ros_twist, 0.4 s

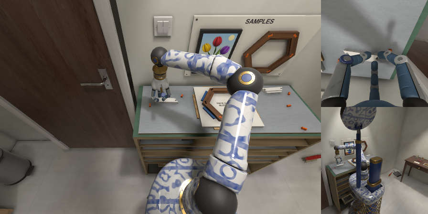R 528 153 97, 0 0 -100, 36 93 -1, 19, tips 0 -18 146, 15 9 146, -16 9 146. Base. Head 0 52. Camera 16 151 662, 62 0 -78, 0 -100 0

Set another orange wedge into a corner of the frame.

twist: {linear: {x: 0.037, y: 0.133, z: -0.091}, angular: {x: -0.01, y: 0.01, z: -0.23}}
gripper: {position: 0.019}
thumb: {thumb_x: 0.000, thumb_y: 0.000, thumb_z: 0.000}
index: {index_x: 0.000, index_y: 0.000, index_z: 0.000}
middle: {middle_x: 0.000, middle_y: 0.000, middle_z: 0.000}
cmd_vel: {linear: {x: 0.000, y: 0.000}, angular: {z: 0.000}}
head: {pan: 0.00, tilt: 0.00}
